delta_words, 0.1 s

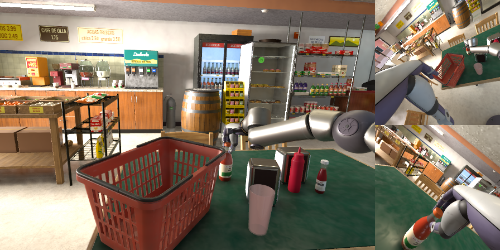R 183 319 933, -9 93 35, -22 -36 91, 22, tips 15 29 136, 24 70 138, 6 64 137, -13 63 134. L 111 -115 243, 0 100 0, 49 0 -87, 106, tips 17 12 136, 28 -115 137, 5 -116 138, -18 -116 134. Camera 1165, 1 24 97, 100 -2 0

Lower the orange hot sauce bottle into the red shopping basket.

R right 0 tipaway 0 close 15t504528491i498479492m500490496r500498500
